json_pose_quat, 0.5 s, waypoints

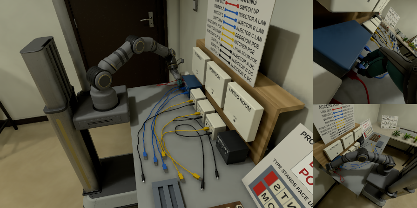R 523 190 791, 14 0 -99, -3 -100 -1, 11, tips 13 28 104, 20 50 105, 6 51 105. Base. Camera 228 -913 1455, 10 81 -58, 98 -17 -7
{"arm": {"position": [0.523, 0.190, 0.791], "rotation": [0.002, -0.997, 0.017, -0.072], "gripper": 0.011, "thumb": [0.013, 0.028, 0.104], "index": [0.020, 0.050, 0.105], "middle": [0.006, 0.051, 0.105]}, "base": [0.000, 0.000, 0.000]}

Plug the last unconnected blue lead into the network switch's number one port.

{"arm": {"position": [0.530, 0.190, 0.792], "rotation": [0.002, -0.997, 0.017, -0.073], "gripper": 0.000, "thumb": [0.015, 0.036, 0.102], "index": [0.019, 0.045, 0.103], "middle": [0.005, 0.048, 0.103]}}
